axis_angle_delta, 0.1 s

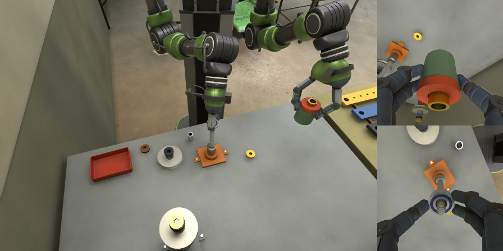R 496 81 215, -1 -2 -100, -100 4 1, 30, tips 0 -24 144, 12 24 146, -12 23 146. L 473 352 282, 32 -21 -93, 56 83 0, 40, tips 0 29 145, 12 -29 146, -12 -28 146. Base. Camera 951 104 776, -61 -14 -78, -15 99 -6

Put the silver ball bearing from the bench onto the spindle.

right position: 0.0 0.0 -3.3; gripper: 1.5; thumb: 0.0 1.1 -0.3; index: 0.0 -0.9 -0.3; middle: 0.0 -0.9 -0.2
left position: 0.0 0.0 0.2; gripper: 2.5; thumb: 0.0 -3.4 -1.4; index: 0.0 3.0 -1.2; middle: 0.0 2.8 -1.1
base: 0.0 0.0 0.0
